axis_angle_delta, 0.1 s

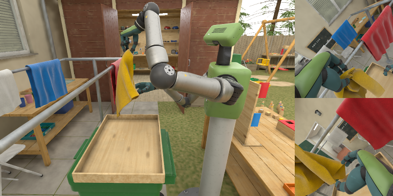R 533 79 1170, 8 100 -4, 100 -8 -1, 51, tips 15 14 124, 23 79 125, 6 80 125, -10 40 66, -21 39 60. L 547 189 1412, 18 -1 -98, -97 18 -18, 7, tips 13 -29 124, 23 -53 125, 2 -50 126, -10 -43 56, -22 -42 51. Camera 217 979 1473, 26 -90 -36, -96 -27 -1

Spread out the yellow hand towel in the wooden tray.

right position: -0.1 3.6 0.2; rotation: 1.00 -0.01 0.00 1.8; gripper: 5.1; thumb: 0.0 0.0 0.0; index: 0.0 0.0 0.0; middle: 0.0 0.0 0.0; little: 0.0 0.0 -0.1
left position: 0.0 0.0 0.0; rotation: 0.03 -0.88 -0.48 0.1; gripper: 0.0; thumb: 0.4 -2.2 -0.7; index: -0.1 0.9 -0.4; middle: 0.3 1.1 -0.6; ring: 0.0 0.0 0.0; little: 0.0 0.0 0.0
